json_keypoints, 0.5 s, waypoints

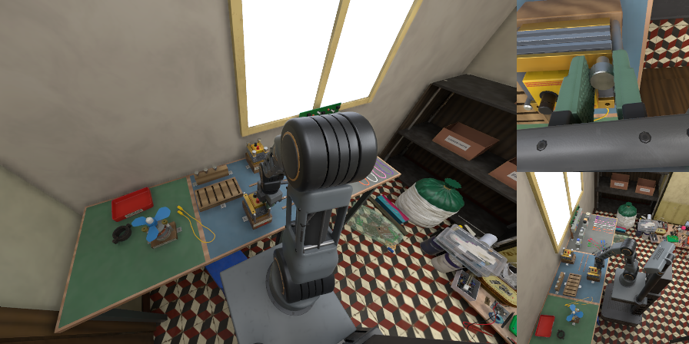R 340 -60 151, 0 1 -100, -99 -11 0, 20. Base. Camera 12 134 763, 61 -27 -75, -41 -91 0
{"arm": {"points": [340.2, -60.5, 271.2, 360.0, -57.6, 151.2, 320.0, -62.1, 151.2]}, "base": [0.0, 0.0, 0.000]}

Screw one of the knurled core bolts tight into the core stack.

{"arm": {"points": [340.8, -59.3, 272.3, 348.9, -76.6, 152.3, 331.0, -42.8, 152.3]}}
